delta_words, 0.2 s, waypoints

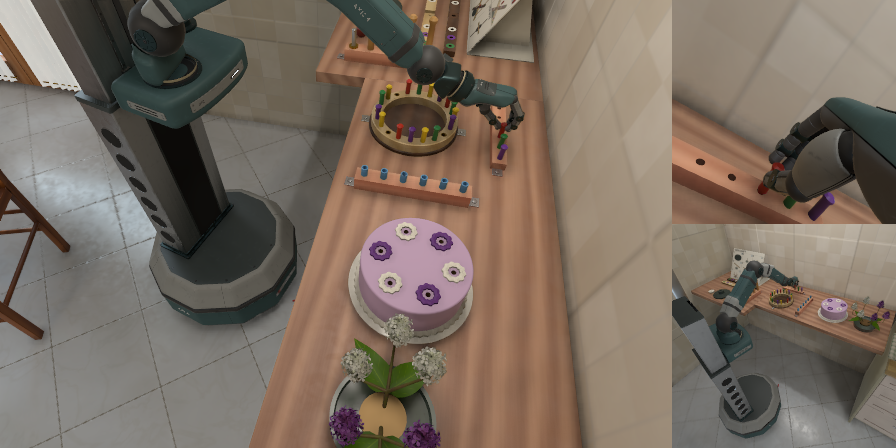R 376 610 735, 47 88 2, 84 -43 -34, 7, tips 15 35 124, 21 57 126, 4 56 125. Base. Camera 1537, 0 80 60, 100 0 0

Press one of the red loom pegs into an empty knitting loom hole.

R up 27 tipaway 0 close 7t500507498i500495498m500498499 B500500500
